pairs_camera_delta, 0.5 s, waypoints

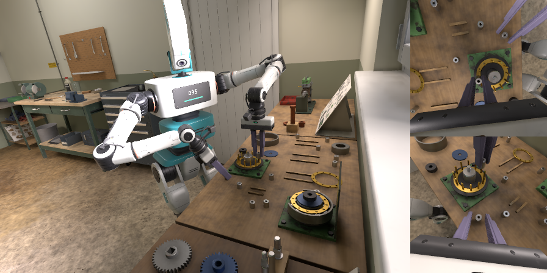R 88 159 1030, 62 66 43, 28 33 -90, 38. L 234 73 1057, 12 92 37, -87 -8 48, 19. Base. Camera 1363, -12 -92 -36

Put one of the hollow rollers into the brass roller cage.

R: position x=+0 y=+1 z=+0 rotation rx=-0.5 ry=-0.1 rz=+0.7 | L: position x=+3 y=+23 z=+9 rotation rx=-0.4 ry=-0.1 rz=+0.3 grip=-19 | base forward=+0 left=+0 turn_left=+0.0
